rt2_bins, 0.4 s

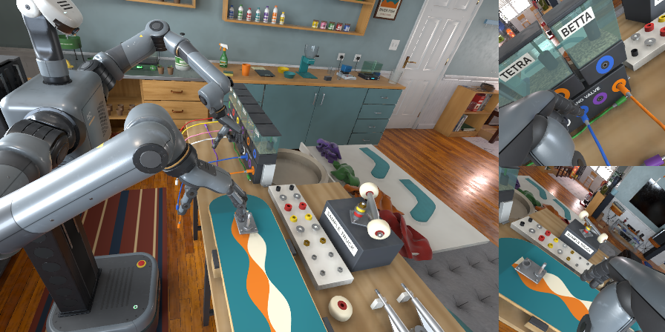R 444 -421 1174, 0 0 -100, 100 0 0, 96, tips 17 -13 122, 29 106 123, 6 107 125, -18 107 121. L 566 71 1031, -13 -9 -99, -99 -5 14, 70, tips 17 12 122, 29 -103 124, 6 -44 75, -13 -40 67. Base. Camera 393 -826 1570, 24 79 -56, 97 -21 12

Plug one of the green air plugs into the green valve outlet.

0 128 128 128 128 128 128 0 128 128 128 128 128 128 128 128 128 128 128 128 129 159 103 129 126 128 70 128 128 128 128 128 128 128 128 128 128 128 128 128 128 128
